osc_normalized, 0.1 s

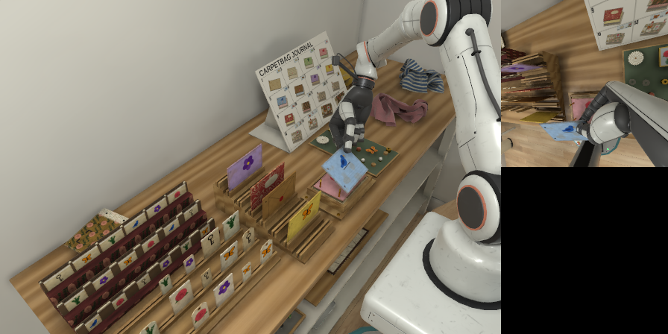R 469 -226 947, -56 76 -33, 49 -2 -87, 0, tips 21 57 176, 23 74 178, 9 64 89, -14 60 79, -31 60 72. Base. Camera 62 594 1634, 53 -55 -65, -74 -67 -3

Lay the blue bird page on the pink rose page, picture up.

[0.035, -0.048, -0.048, -0.065, 0.145, -0.021, 1.00, 0.000, 0.000, 0.000, 0.000, 0.000, 0.000, 0.000, 0.000, 0.000, 0.000, 0.000, 0.000, 0.000, 0.000, 0.000, 0.000, 0.000, 0.000]
